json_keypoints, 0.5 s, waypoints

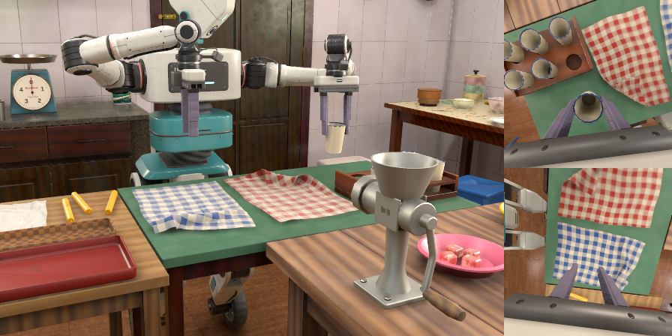R 451 -123 962, 0 0 -100, 100 0 0, 50. L 440 343 927, 11 -2 -99, -17 -99 1, 60. Base. Camera 1796 -519 1240, -89 38 -26, 39 92 1
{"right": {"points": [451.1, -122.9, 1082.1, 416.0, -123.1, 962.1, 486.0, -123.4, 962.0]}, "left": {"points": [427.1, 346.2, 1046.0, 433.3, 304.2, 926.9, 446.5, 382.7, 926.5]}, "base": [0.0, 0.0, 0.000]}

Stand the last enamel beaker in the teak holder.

{"right": {"points": [451.0, -123.3, 1082.0, 415.7, -123.3, 962.1, 485.7, -123.6, 961.9]}, "left": {"points": [558.9, 360.5, 1036.7, 567.5, 323.3, 917.7, 579.8, 392.4, 917.6]}}
